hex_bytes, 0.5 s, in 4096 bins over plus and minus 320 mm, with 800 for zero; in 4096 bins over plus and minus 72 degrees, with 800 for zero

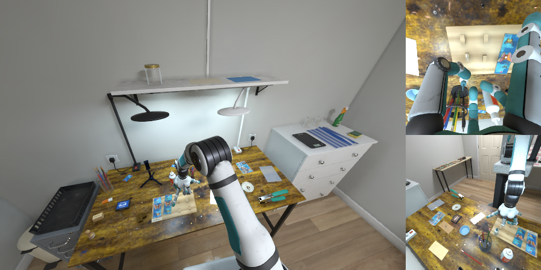R -128 815 547, -5 100 0, -74 -4 67, 27, tips 0 -21 133, 111 -36 131, 13 17 133, -13 18 133, -112 -36 130. Base. Camera 943, 0 56 83, 100 0 0

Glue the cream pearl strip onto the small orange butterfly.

7527B996B7D87FEB72D4B800800800800800800800800800800800800800800800800800800
